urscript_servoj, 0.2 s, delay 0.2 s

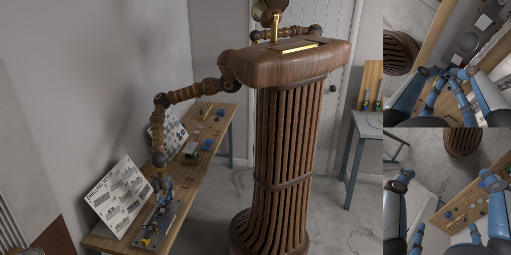R joints 62 104 -78 131 109 -90 25, 498 -229 531, 0 0 -100, 71 71 -1, 195, tips 0 -110 179, 109 0 179, 0 109 179, -109 0 179. L joints 43 76 121 106 -65 -66 143, 41 731 88, 0 0 -100, -53 85 0, 21, tips 0 20 179, 21 0 179, 0 -20 179, -21 0 179. Torso joints 528. Base. Camera -1193 1048 1195, 82 -35 -46, -43 -90 -8
servoj([1.0886, 1.8190, -1.3551, 2.2848, 1.8972, -1.5701, 0.4372]) # right
rq_move(0) # right
set_thumb([0.000, -0.110, 0.179]) # right
set_index([0.109, 0.000, 0.179]) # right
set_middle([0.000, 0.109, 0.179]) # right
set_ring([-0.109, 0.000, 0.179]) # right
servoj([0.7516, 1.3226, 2.1091, 1.8571, -1.1406, -1.1529, 2.4976]) # left
rq_move(228) # left
set_thumb([0.000, 0.020, 0.179]) # left
set_index([0.021, 0.000, 0.179]) # left
set_middle([0.000, -0.020, 0.179]) # left
set_ring([-0.021, 0.000, 0.179]) # left
set_torso([0.528])
set_base([0.000, 0.000, 0.0000])

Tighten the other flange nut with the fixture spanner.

servoj([0.7451, 1.3082, 2.1003, 1.8537, -1.1332, -1.1651, 2.4353]) # left
rq_move(247) # left
set_thumb([0.000, 0.013, 0.176]) # left
set_index([0.010, 0.000, 0.174]) # left
set_middle([0.000, -0.010, 0.175]) # left
set_ring([-0.011, 0.000, 0.174]) # left
set_base([0.000, 0.000, 0.0001])
